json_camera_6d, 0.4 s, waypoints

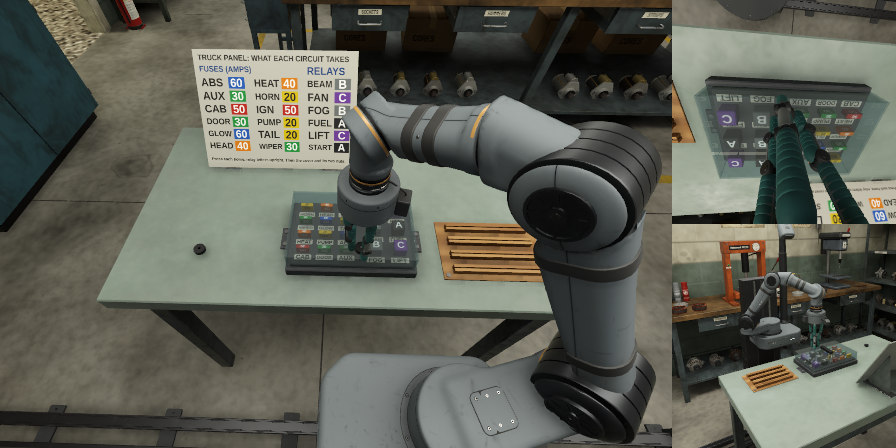R 53 48 661, 0 59 81, -70 57 -42, 24. Base. Head 2 54. Camera 647, 0 -59 -81
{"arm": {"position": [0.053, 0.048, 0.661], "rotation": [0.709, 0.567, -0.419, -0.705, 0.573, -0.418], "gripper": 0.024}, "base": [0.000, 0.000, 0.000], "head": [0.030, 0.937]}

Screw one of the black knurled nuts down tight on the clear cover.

{"arm": {"position": [0.053, 0.049, 0.662], "rotation": [0.576, 0.658, -0.485, -0.817, 0.466, -0.339], "gripper": 0.015}, "base": [0.000, 0.000, 0.000], "head": [0.028, 0.936]}
